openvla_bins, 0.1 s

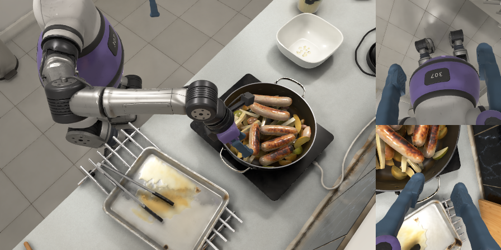R 142 49 870, 53 48 69, 23 71 -67, 40. L -110 -409 1096, 7 46 89, 5 89 -46, 100. Camera 1030, -7 -46 -89

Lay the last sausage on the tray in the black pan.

128 128 128 128 128 128 101 128 128 128 128 128 128 255
